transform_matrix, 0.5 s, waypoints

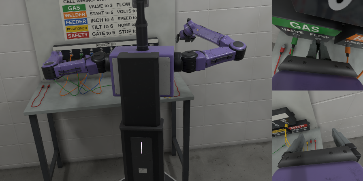R 554 -224 1109, 79 18 -59, 23 -97 0, 94. L 480 672 912, 67 17 -72, 25 -97 0, 14. Base. Camera -1446 -210 1628, 90 16 -41, 15 -99 -6
right matrix: 0.572 0.225 0.789 0.554 0.129 -0.974 0.184 -0.224 0.810 -0.003 -0.587 1.109; gripper: 0.094
left matrix: 0.700 0.252 0.668 0.480 0.182 -0.968 0.174 0.672 0.690 -0.001 -0.723 0.912; gripper: 0.014
base: 0.000 0.000 0.000

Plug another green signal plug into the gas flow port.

right matrix: 0.573 0.225 0.788 0.555 0.130 -0.974 0.184 -0.224 0.809 -0.004 -0.588 1.109
left matrix: 0.700 0.252 0.668 0.490 0.182 -0.968 0.174 0.674 0.690 -0.001 -0.723 0.912; gripper: 0.000
